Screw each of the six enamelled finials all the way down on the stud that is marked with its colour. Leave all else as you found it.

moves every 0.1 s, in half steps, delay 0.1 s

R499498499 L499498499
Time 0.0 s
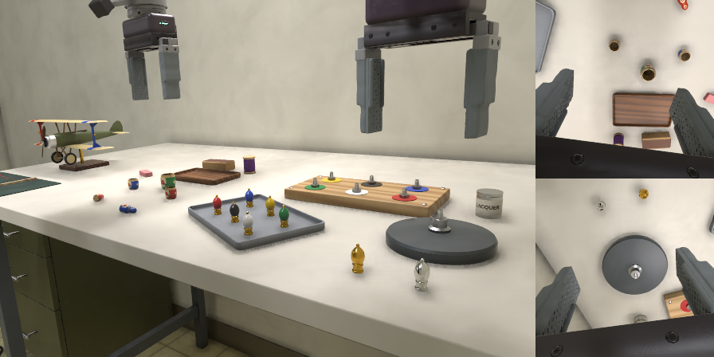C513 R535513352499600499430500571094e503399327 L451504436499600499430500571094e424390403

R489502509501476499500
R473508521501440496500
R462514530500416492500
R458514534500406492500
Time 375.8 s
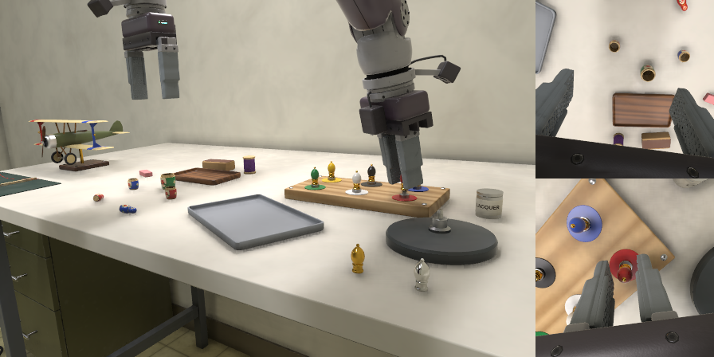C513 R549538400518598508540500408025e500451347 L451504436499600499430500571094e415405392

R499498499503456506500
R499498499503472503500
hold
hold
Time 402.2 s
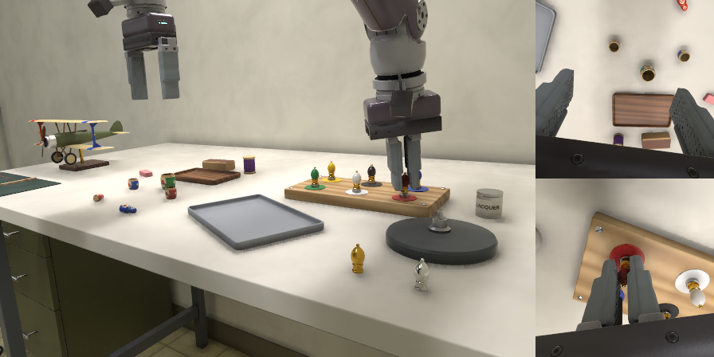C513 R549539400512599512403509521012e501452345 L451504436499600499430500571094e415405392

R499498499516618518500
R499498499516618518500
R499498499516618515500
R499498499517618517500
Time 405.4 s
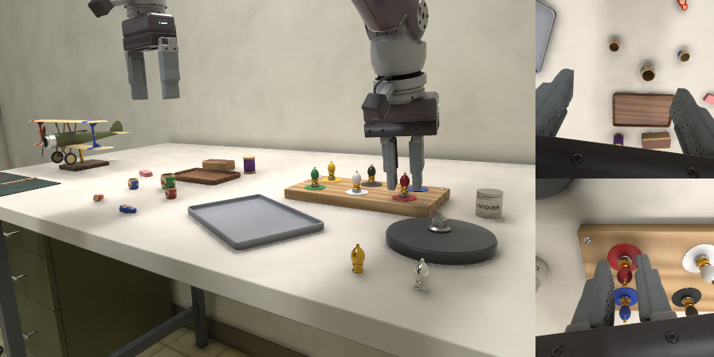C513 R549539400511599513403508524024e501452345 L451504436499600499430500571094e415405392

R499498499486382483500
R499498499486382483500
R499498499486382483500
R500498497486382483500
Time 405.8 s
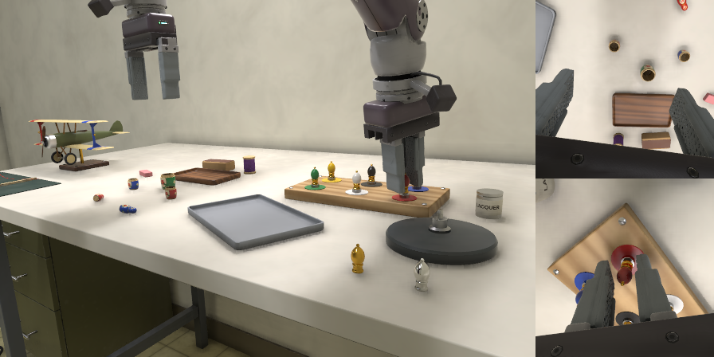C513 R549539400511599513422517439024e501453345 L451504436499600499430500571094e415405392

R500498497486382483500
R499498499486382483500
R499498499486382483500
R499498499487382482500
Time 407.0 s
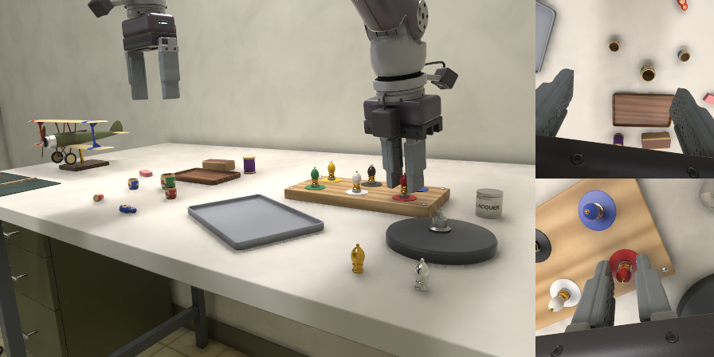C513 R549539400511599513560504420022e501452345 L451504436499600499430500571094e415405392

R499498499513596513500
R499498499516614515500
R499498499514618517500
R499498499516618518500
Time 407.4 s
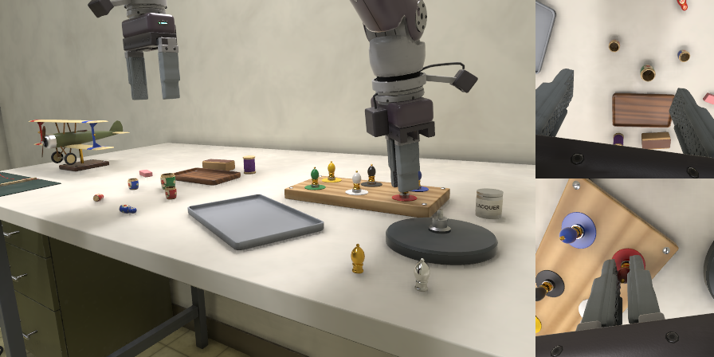C513 R549539400512598513503513401012e501452345 L451504436499600499430500571094e415405392

R499498499517618517500
R499498499517618517500
R499498499516618515500
R499498499516620515500
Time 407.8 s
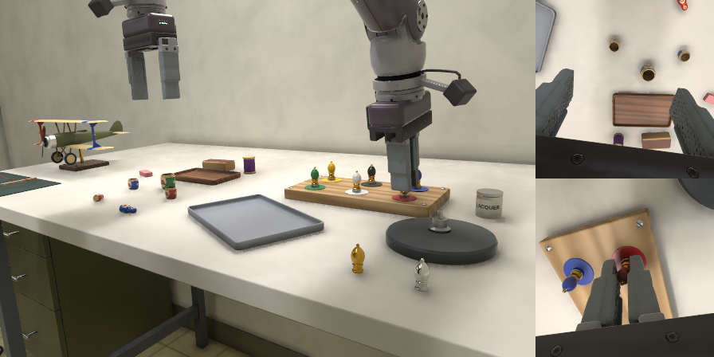C513 R549539400511599512417516446013e501453345 L451504436499600499430500571094e415405392

R499498499516618515500
R499498499516618515500
R499498499516618515500
R499500499514618517500
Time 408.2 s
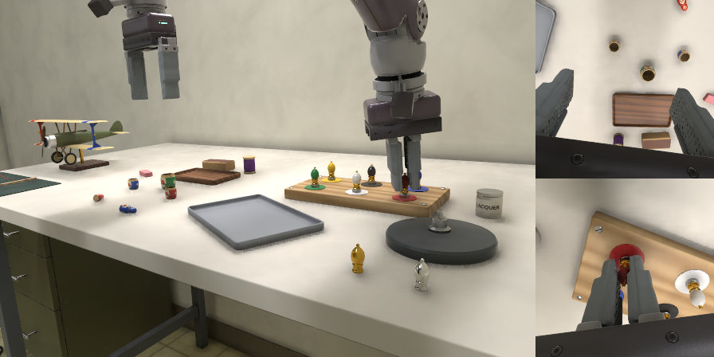C513 R549539400512599513403509521012e501453345 L451504436499600499430500571094e415405392

R499500499516618518500
R499498499516618518500
R499498499516618518500
R499498499517618517500
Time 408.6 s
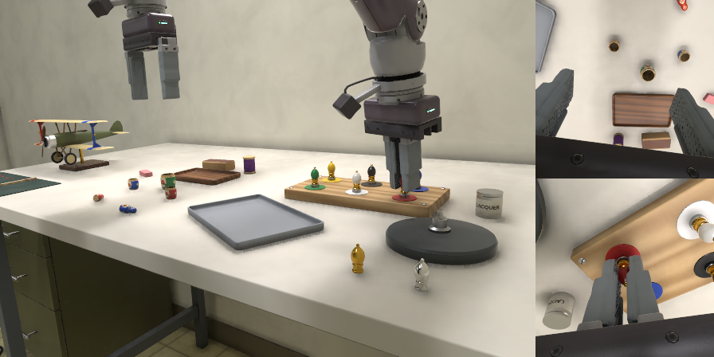C513 R549539400511599512465493593012e501453345 L451504436499600499430500571094e415405392

R499498499516618515500
R499498499517618517500
R499498499517618517500
R499498499517620517500
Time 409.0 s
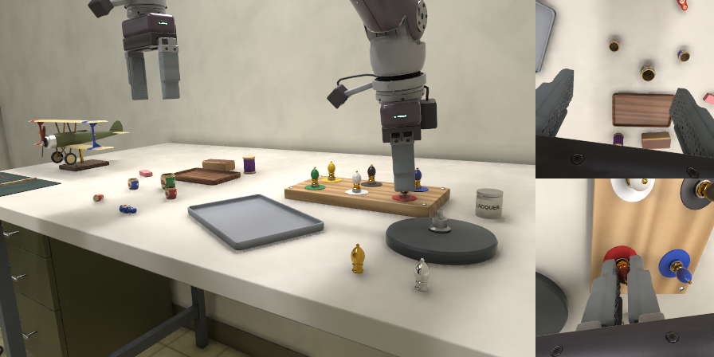C513 R549539400511599512541485590013e501453346 L451504436499600499430500571094e415405392

R499498499516620515500
R499498499517618514500
R499498499517618514500
R499498499516618515500
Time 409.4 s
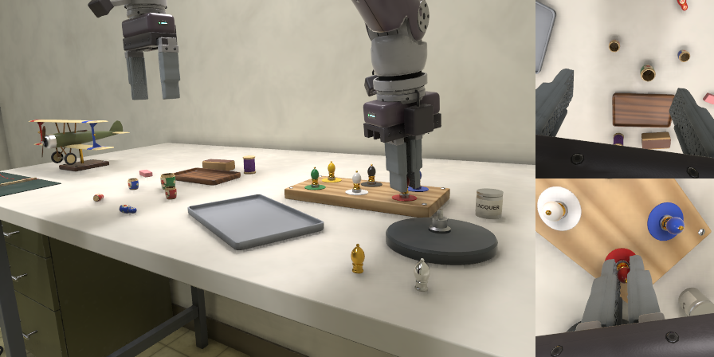C513 R549539400511599513596486523012e501453345 L451504436499600499430500571094e415405392

R499500499513608516500
R499500499507564510500
R499500499501510501512
R499498499496450493500
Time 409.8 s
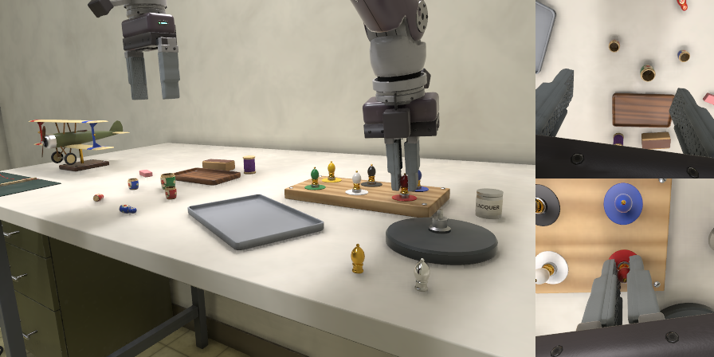C513 R549539400512598513588496453012e501452345 L451504436499600499430500571094e415405392

R499498499490404487500
R500498497486384483500
R499498496486382483500
R497498497486382483500
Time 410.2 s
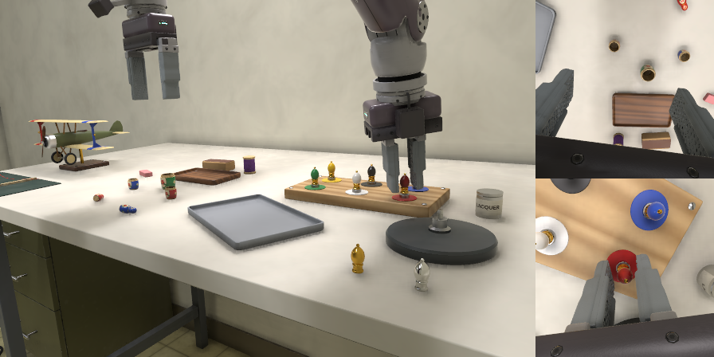C513 R549539400512598513599487509024e501452345 L451504436499600499430500571094e415405392

R499498499486382483500
R499498499486380483500
R499498499486380483500
R499498499486382483500
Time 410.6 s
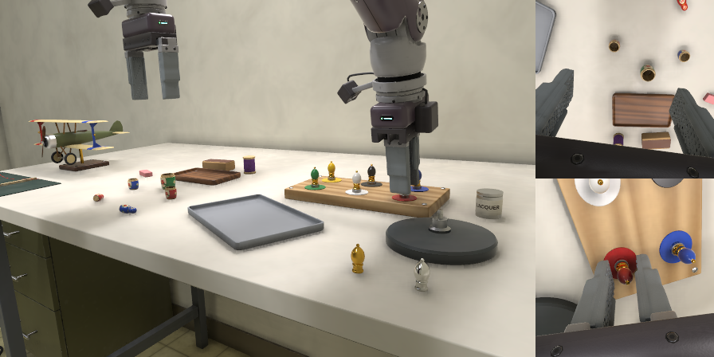C513 R549539400511598513552483583024e501452345 L451504436499600499430500571094e415405392

R499498499486382483500
R499498496486382483500
R499498496486382483500
R499498499486382483500
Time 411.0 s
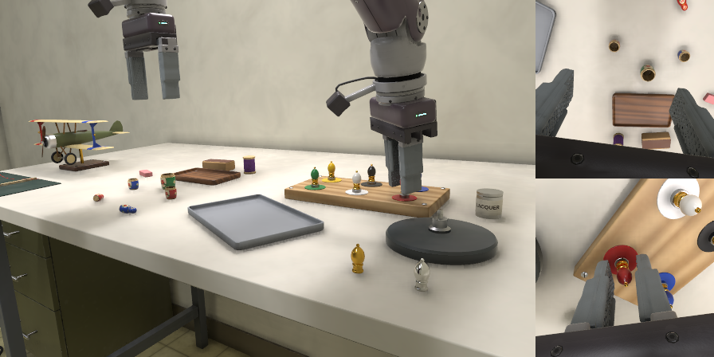C513 R549539400511598513466491594024e501452345 L451504436499600499430500571094e415405392

R499498499486382483500
R499498499484382482500
R499498496484382482500
R497498497486382483500
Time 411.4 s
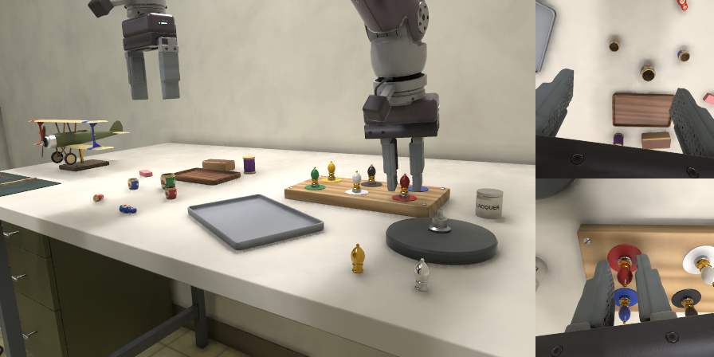C513 R549539400512598513403509523024e501453345 L451504436499600499430500571094e415405392

R499496499486382483500
R500498497486382483500
R500498497486382483500
R499498499486382483500
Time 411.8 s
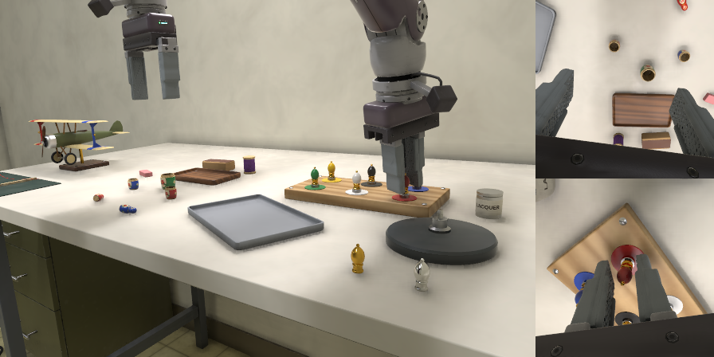C513 R549539400511599513423517438024e501453345 L451504436499600499430500571094e415405392

R499498499486382483500
R499498499486382483500
R499498499486382483500
R499498499487382482500
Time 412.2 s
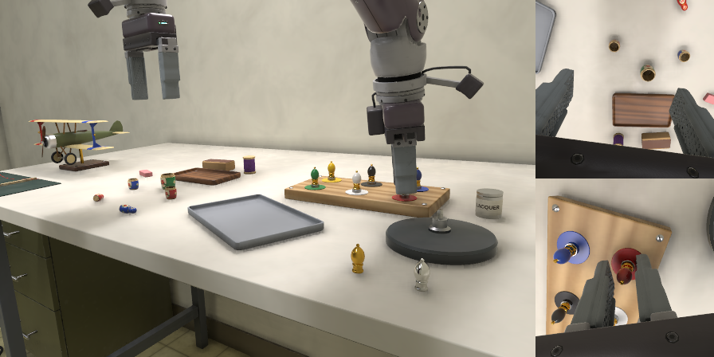C513 R549539400511599513501513401024e501453345 L451504436499600499430500571094e415405392

R499496499489390483500
R499496496493432490500
R499498496497476497500
R499498499
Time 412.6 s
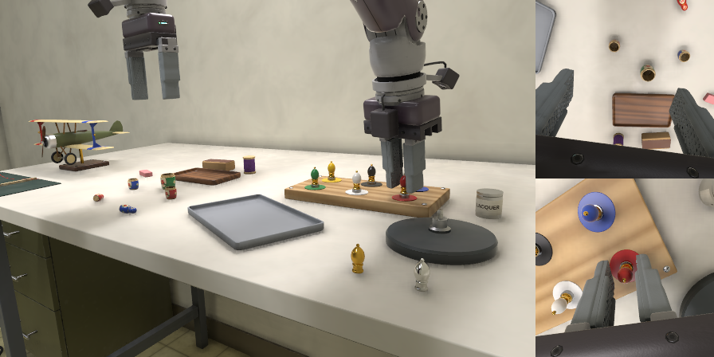C513 R549539400512598513560504420024e501452345 L451504436499600499430500571094e415405392

R499498499500500500500
R499498499
R499498499500502500476
R499498499501506501500
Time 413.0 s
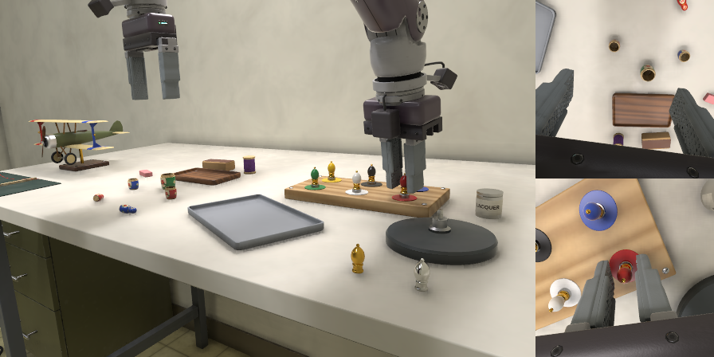C513 R549539400512598513561503421013e501452345 L451504436499600499430500571094e415405392

R499498499503518503500
R499498499507556507500
R499498499511596514500
R499498499514614517500
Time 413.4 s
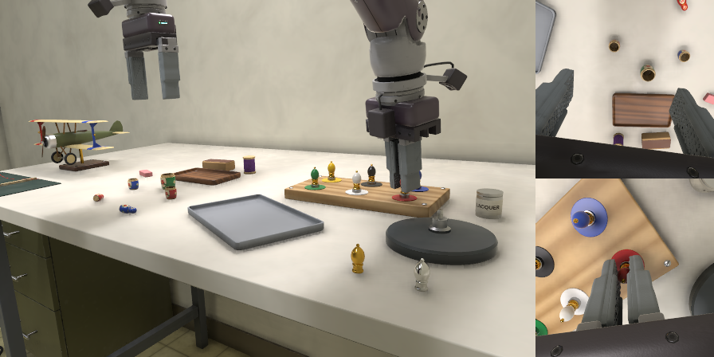C513 R549539400512598513535508407012e501452345 L451504436499600499430500571094e415405392

R499498499514618517500
R499498499516618515500
R499498499517618517500
R499498499517618517500
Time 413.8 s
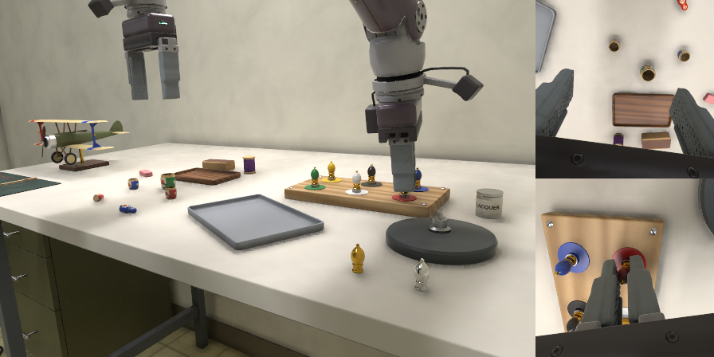C513 R549539400511599512440516421013e501453346 L451504436499600499430500571094e415405392

R499500499516618515500
R499500499516618515500
R499500499516618515500
R499500499516618515500
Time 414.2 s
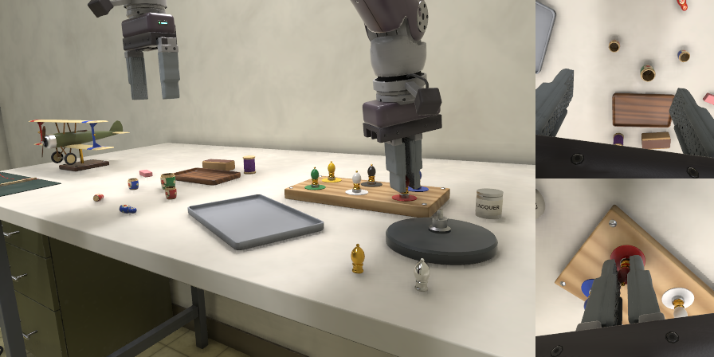C513 R549539400511599512402513488012e501453345 L451504436499600499430500571094e415405392

R499500499516618515500
R499500499516618518500
R499500499516618518500
R499500499516618518500
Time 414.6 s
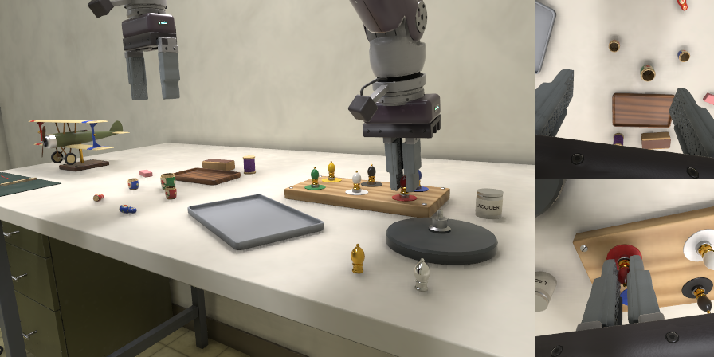C513 R549539400512599513436498577012e501453345 L451504436499600499430500571094e415405392

R499498499516618518500
R499498499516618518500
R499498499514618517500
R499498499516618515500
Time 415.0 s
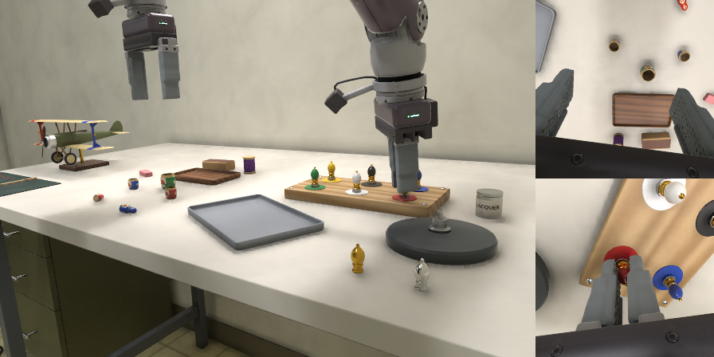C513 R549539400511599512509487599012e501453345 L451504436499600499430500571094e415405392

R499498499518618515500
R499498499518618515500
R499498499518618515500
R499498499516618515500
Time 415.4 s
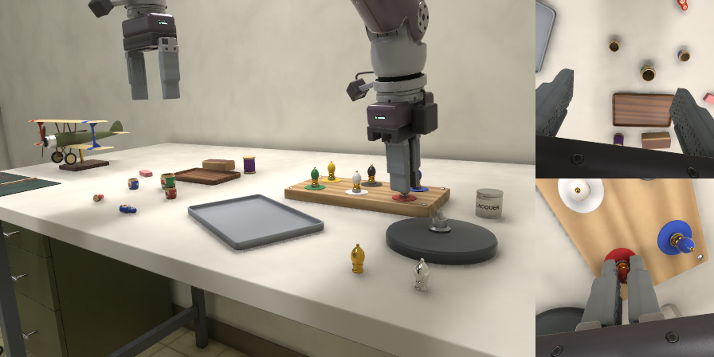C513 R549539400511599513588485544013e501453345 L451504436499600499430500571094e415405392

R499498499516618515500
R499500499516620515500
R499500499514610514500
R499500499507564510500
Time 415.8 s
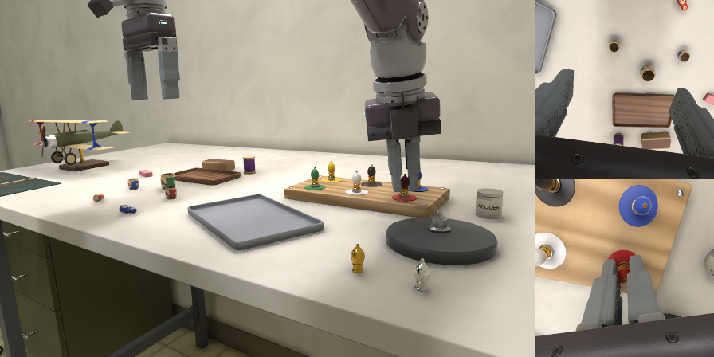C513 R549539400512598513595493468012e501453345 L451504436499600499430500571094e415405392

R497500497500508503512
R497498497494448494500
R499498499490404487500
R500498497487386484500
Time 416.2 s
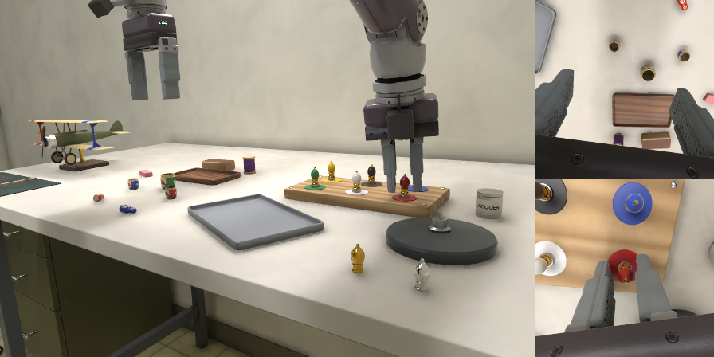C513 R549540400511599513597492477024e501453345 L451504436499600499430500571094e415405392

R500498497486382483500
R499496499486380483500
R499498499486382483500
R499498499486382483500
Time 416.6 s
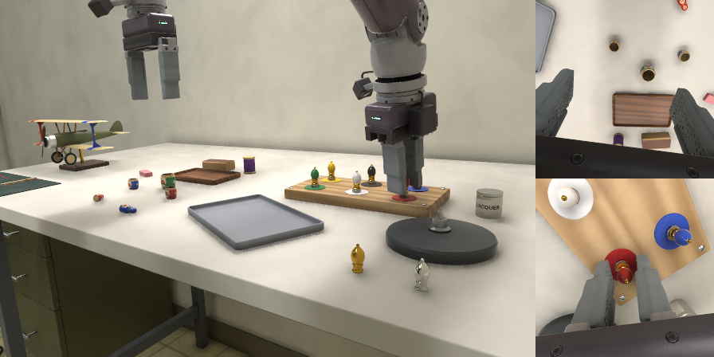C513 R549539400511599513577483561024e501453345 L451504436499600499430500571094e415405392

R497498497487382484500
R497498497487382484500
R500498497486382483500
R500498497486382483500
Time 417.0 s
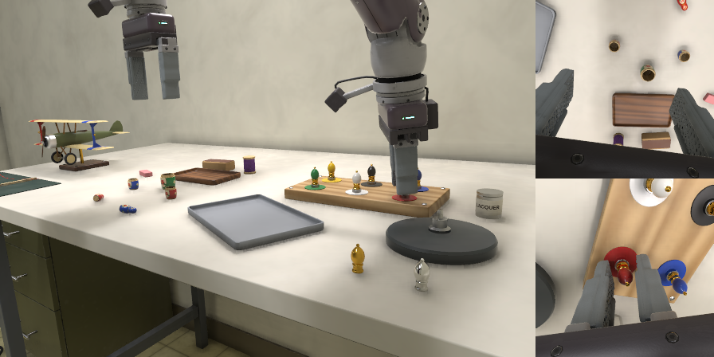C513 R549540400511599513500487599024e501453345 L451504436499600499430500571094e415405392

R499498499486382483500
R497498497486382483500
R497498497486382483500
R500498497486382483500
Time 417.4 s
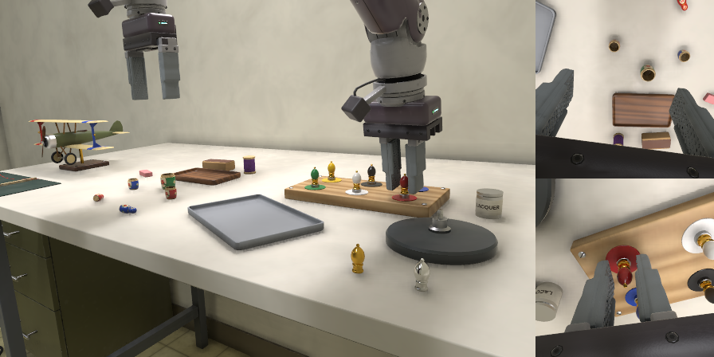C513 R549540400511599513422501563024e501453345 L451504436499600499430500571094e415405392

R500498497486382483500
R499498499486382483500
R499496499486382483500
R499496499486382483500
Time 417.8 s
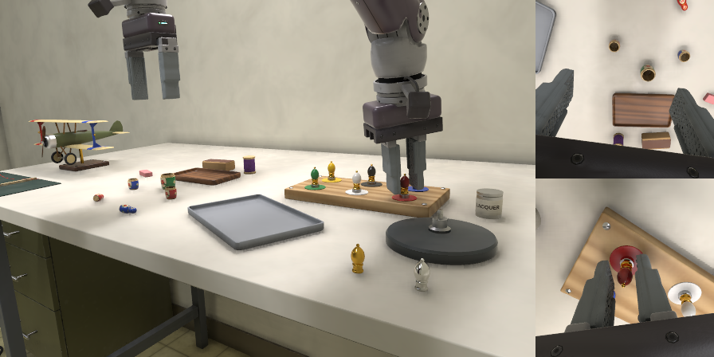C513 R549540400511599513406515468024e501453345 L451504436499600499430500571094e415405392

R499498499487382482500
R499498499487382482500
R497498497486382483500
R497498497486382483500
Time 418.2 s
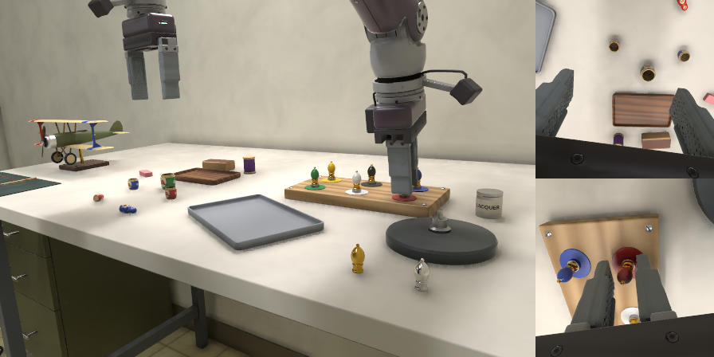C513 R549539400511598513468516407024e501453345 L451504436499600499430500571094e415405392

R500498497486382483500
R500498497486382483500
R499498499487390484500
R499498499493430490500
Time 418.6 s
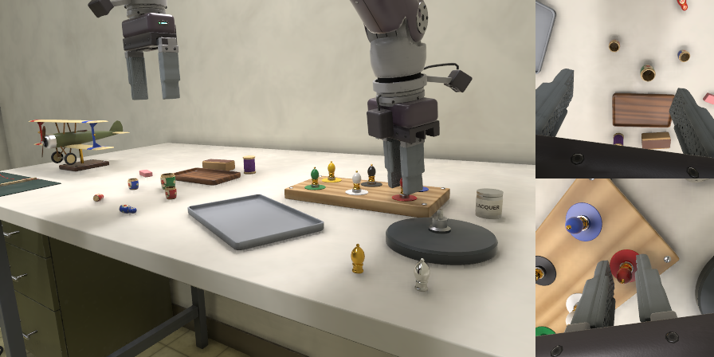C513 R549540400511599513552505415024e501453345 L451504436499600499430500571094e415405392

hold
R500498497500496500500
hold
hold
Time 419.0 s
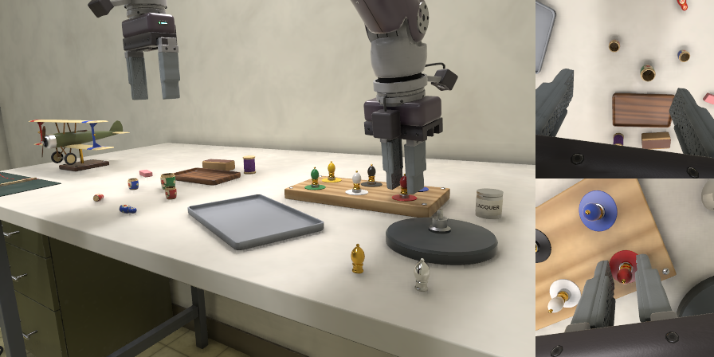C513 R549540400511599513561504421024e501453345 L451504436499600499430500571094e415405392

R497498497500506500476
R497498497501518501500
R499498499507556507500
R499498499513596513500
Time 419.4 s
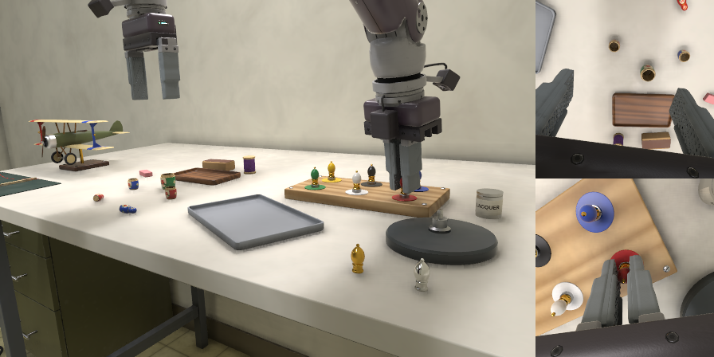C513 R549540400512599513545506411012e501453345 L451504436499600499430500571094e415405392

R499498499516614515500
R499498499514618517500
R499498499516620518500
R499498499517618517500
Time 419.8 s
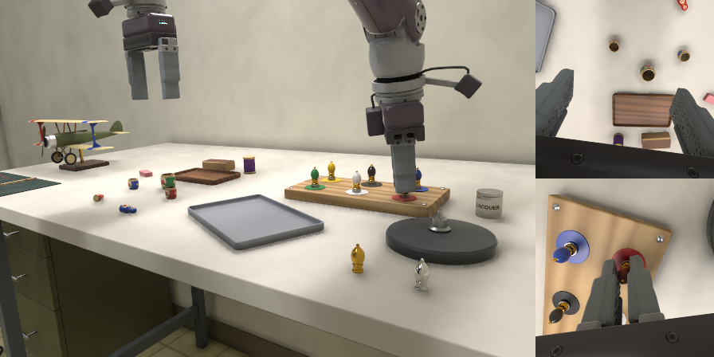C513 R549540400512599511460515410013e501453346 L451504436499600499430500571094e415405392

R499498499518618515500
R499498499517618514500
R499498499516618515500
R499498499516618515500
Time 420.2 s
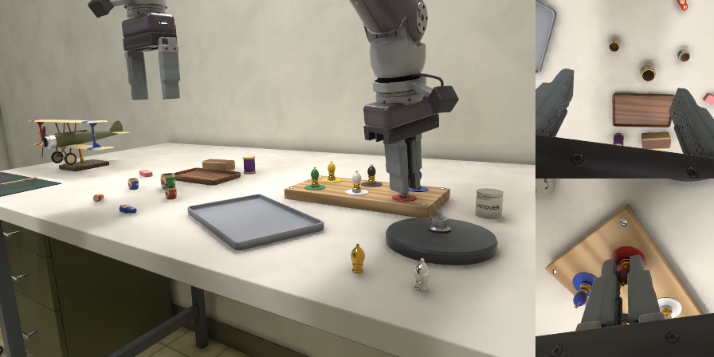C513 R549540400511599512407515466013e501453346 L451504436499600499430500571094e415405392

R499498499516618515500
R499498499516618515500
R497498497516618518500
R497498497516618518500
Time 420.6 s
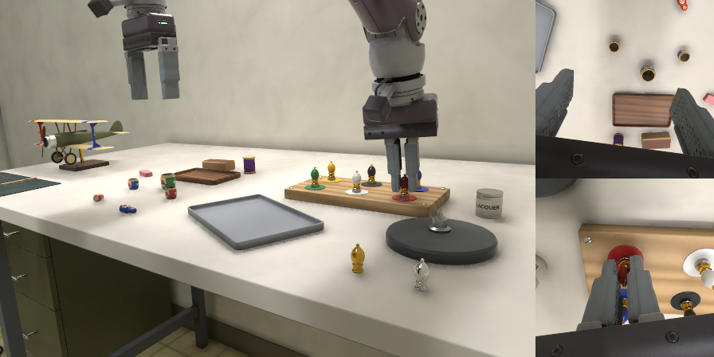C513 R549539400512598513420502561012e501453345 L451504436499600499430500571094e415405392

R497500497516618518500
R499498499516618518500
R499498499516620518500
R499498499516620518500
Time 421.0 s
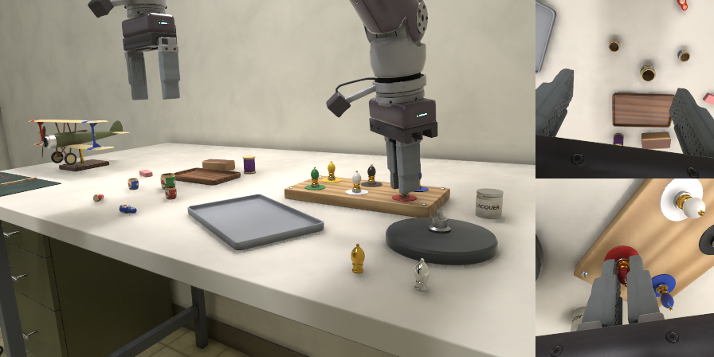C513 R549540400511599512486489598012e501453345 L451504436499600499430500571094e415405392

R499498499517618517500
R499498499516618515500
R499498499516618515500
R499498499517618514500
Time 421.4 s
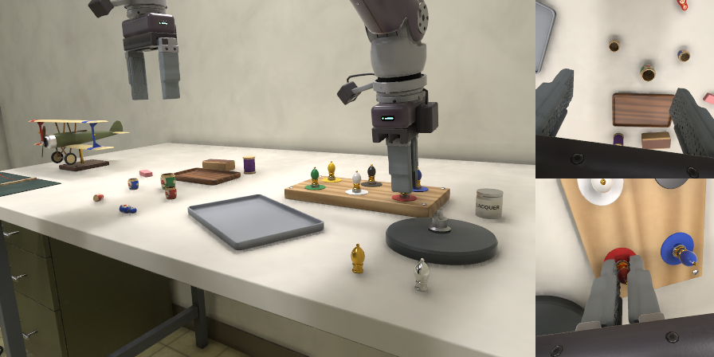C513 R549540400510599512576484563013e501454346 L451504436499600499430500571094e415405392

R499498499517618514500
R499500499517618514500
R499500499516618515500
R499500499513610516500
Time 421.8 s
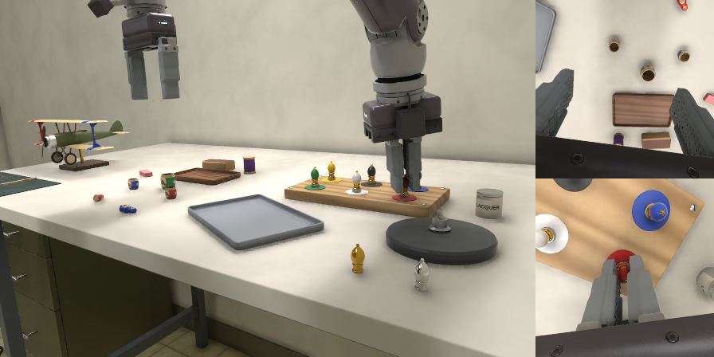C513 R549540400512598513599490490012e501453345 L451504436499600499430500571094e415405392

R497500497507566510500
R497500497501508501512
R497500497496448493500
R499498499490404487500
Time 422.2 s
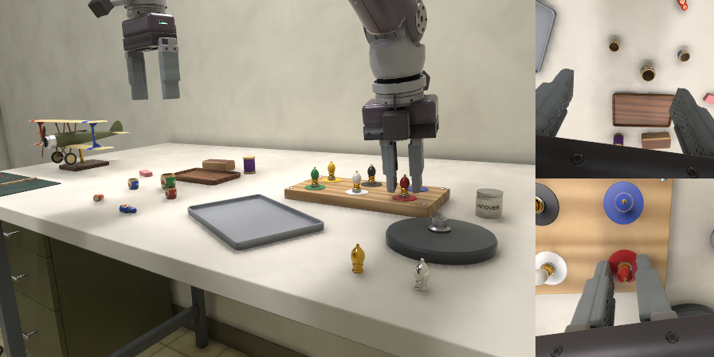C513 R549540400512598513591495459024e501453345 L451504436499600499430500571094e415405392

R499496499487384484500
R500496497486382483500
R500498497486382483500
R499498499486382483500
